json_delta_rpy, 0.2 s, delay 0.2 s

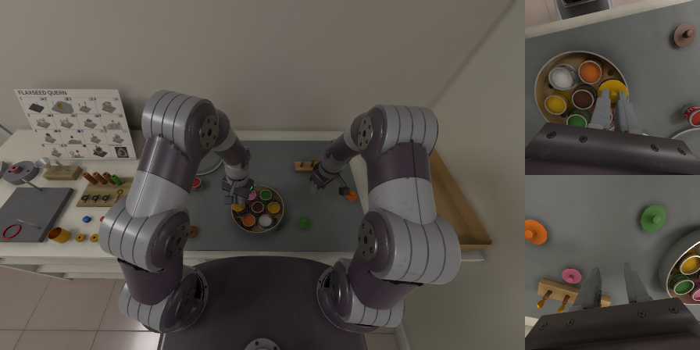R 427 -210 113, 6 5 -100, -56 83 1, 38. L 365 85 121, -12 6 -99, 39 92 1, 13. Base. Head 0 55. Camera 15 -1 791, 57 0 -82, 0 -100 0

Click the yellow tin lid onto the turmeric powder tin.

{"right": {"position": {"x": 7.3, "y": -45.3, "z": -1.5}, "rotation": {"roll": -0.5, "pitch": 0.8, "yaw": 1.0}}, "left": {"position": {"x": 5.1, "y": -45.0, "z": -5.2}, "rotation": {"roll": 0.1, "pitch": 0.0, "yaw": -2.5}, "grip": 0.00}}
